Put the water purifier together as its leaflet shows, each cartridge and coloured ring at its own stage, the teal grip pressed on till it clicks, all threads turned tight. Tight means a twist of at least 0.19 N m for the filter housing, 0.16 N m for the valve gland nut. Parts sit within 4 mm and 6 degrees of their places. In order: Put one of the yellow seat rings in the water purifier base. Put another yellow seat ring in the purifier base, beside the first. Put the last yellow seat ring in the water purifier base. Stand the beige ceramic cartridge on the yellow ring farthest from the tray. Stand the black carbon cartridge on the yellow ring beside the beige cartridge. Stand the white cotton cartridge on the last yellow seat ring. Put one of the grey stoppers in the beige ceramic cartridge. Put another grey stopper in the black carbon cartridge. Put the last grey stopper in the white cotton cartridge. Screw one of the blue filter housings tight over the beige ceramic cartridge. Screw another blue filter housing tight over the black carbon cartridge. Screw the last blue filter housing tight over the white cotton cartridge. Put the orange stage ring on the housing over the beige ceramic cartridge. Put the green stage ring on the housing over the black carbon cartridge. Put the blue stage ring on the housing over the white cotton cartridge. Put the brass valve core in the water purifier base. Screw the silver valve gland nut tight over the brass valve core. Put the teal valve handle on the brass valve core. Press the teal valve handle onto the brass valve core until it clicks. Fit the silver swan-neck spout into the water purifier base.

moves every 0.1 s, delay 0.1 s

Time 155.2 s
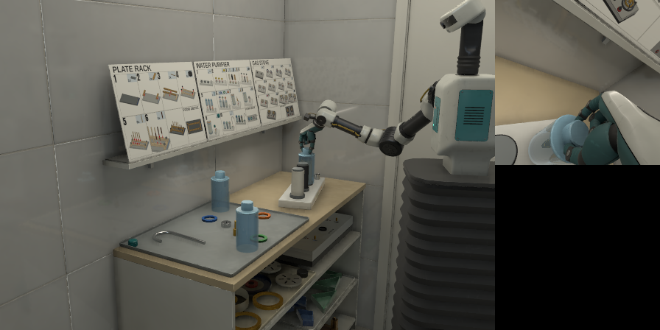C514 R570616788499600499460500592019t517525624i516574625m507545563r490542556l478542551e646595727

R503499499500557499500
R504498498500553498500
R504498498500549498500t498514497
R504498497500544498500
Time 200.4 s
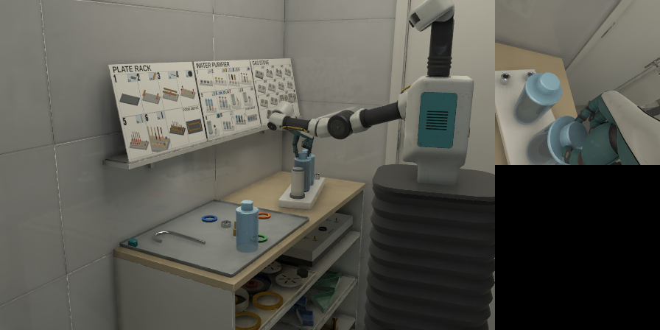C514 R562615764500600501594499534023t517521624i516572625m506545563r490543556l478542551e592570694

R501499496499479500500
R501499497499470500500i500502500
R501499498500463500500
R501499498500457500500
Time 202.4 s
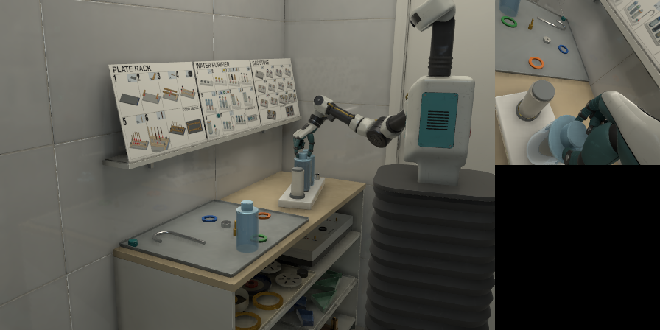C514 R563615764500600500412500453023t515521624i515574626m506544573r490540565l479539559e629579715

R501497496500483500500i500495499
Rt500509498i501488497m500500498r500500498l500500498
Rt501516497i502482496m500500497r500500497l501500497
R501498498t501517496i502483496m500500497
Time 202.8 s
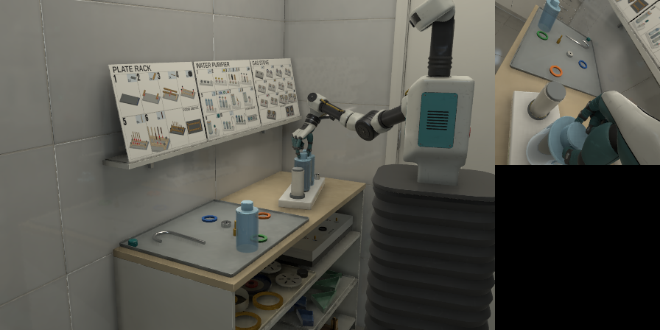C514 R563615764500600500420500440021t516521624i515571625m507544572r490540564l479539558e623575715

R501498498501503500500t501517496i502483496m500500497r500500497l501501497
R501498499501515499500m500500497r500500497
R501498499500528500500m500500497l501500498
R501498499500539500500m500500497r500500497l500500498
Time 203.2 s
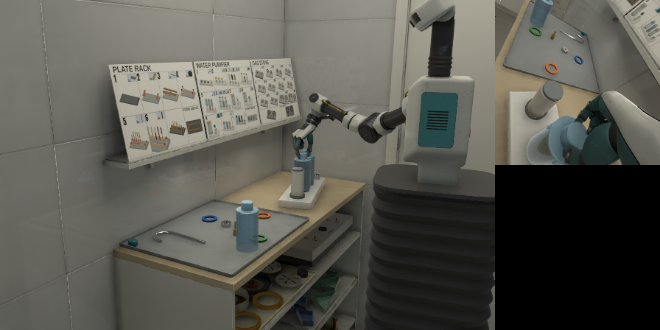C514 R562615764501600500410501456021t516522624i516570625m507544569r490540561l479540555e631580715

R502498498500545500500
R501498498500548500500m500500497r500500497l500500498
R501498498501548501500
R501498498501549501500m500500497r500501498l500501498
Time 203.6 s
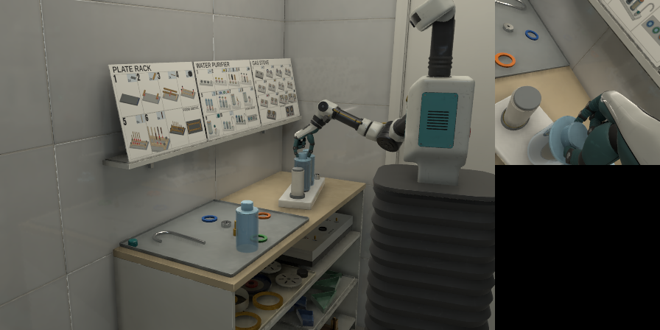C514 R562615763500600500401500517020t515522624i515571625m507544565r491540558l479540553e647587713

R501498498501552500500
R501499499500555500500
R502498499500558500500m500501499r499501499l500501499
R502498499500561499500
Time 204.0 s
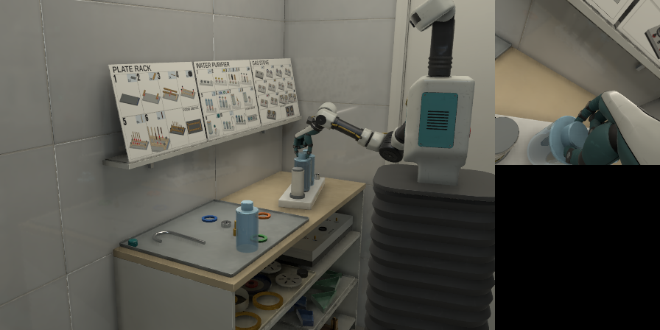C514 R562615764499600500438500579020t515523624i515572625m507544563r490541557l478541551e641598705

R502499498500561498500
R502499498500562498500r500502499
R502499497500561498500
R503499497500560498500
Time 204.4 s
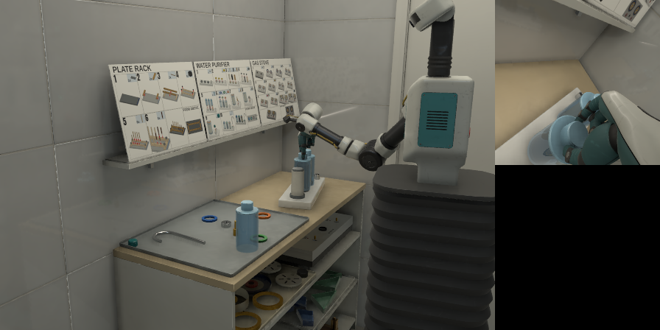C514 R562616764499600500517501599021t516523624i516572625m507545563r490543556l478541551e617599693

R502498497500556498500
R502498496500552499500
R502498496500546499500
R502498496500539499500
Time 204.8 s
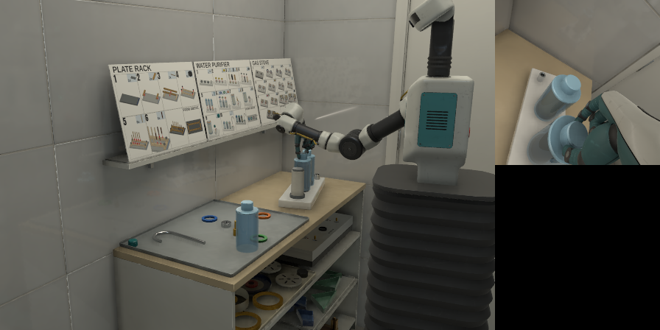C514 R562616764499600501577500564021t517523624i516571625m507545563r490543556l478541551e600585692

R502498496499532499500
R502498496499525499500t500509498i501490498
R502498495499514500500t500501500i500499500
R502498495499501500500t500498500i500502500
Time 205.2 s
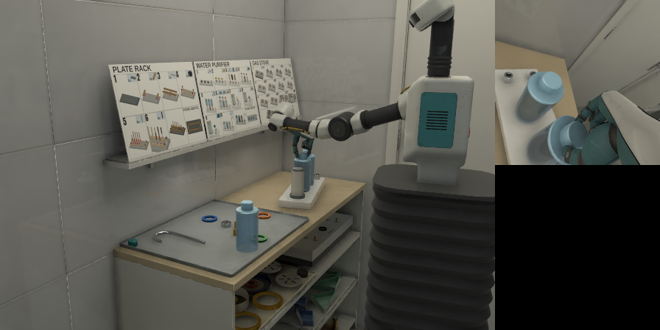C514 R562616764500600501594500534022t517522624i516572625m507545563r490543556l478541551e592570694

R501498496499486500500t500497500i500503500
R501498496500476499500
R501498497500468499500
R501499498500461500500
